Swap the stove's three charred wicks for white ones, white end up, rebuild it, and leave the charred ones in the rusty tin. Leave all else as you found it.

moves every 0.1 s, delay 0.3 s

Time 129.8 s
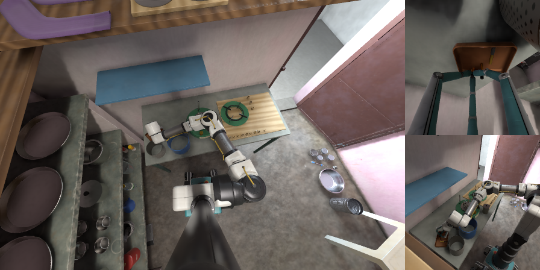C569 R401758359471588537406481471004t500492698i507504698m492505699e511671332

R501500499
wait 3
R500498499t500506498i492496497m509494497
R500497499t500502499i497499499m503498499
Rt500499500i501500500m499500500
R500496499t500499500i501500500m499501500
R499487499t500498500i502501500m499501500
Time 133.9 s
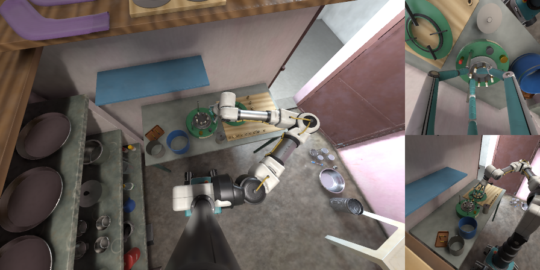C569 R524715367485596524407494465023t500482699i515509700m484509699e620645309

R564510493498499497500
R564511492498499497500
R563512492498499497500
R563514491498499496500
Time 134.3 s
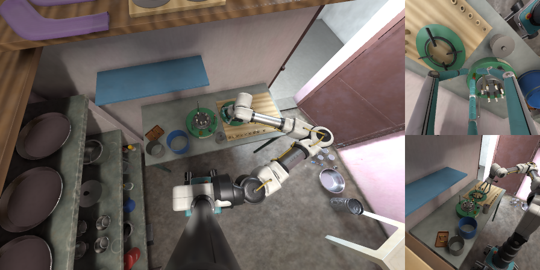C569 R548719365488597521407496464023t500482699i515509700m484509699e631649293

R562515491498499496500
R562517490498499496500
R561519489498499497500
R560523489498499497500
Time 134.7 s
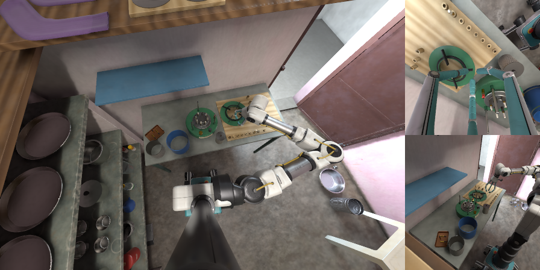C569 R570724363491598519407498463023t500482699i515509700m484509699e638652279

R557527489498499497500
R550533489498499497500
R542537490498499497500
R528536493
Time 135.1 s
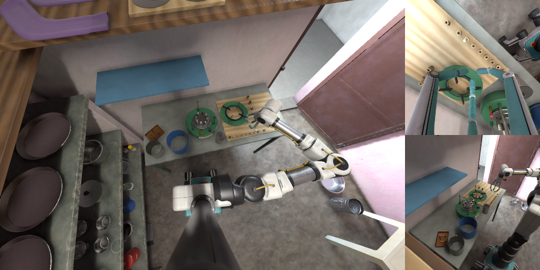C569 R590731360493598516408500461023t500482699i515509700m484509699e641654269

R513531496500500498500
R504519498
R499509499
hold
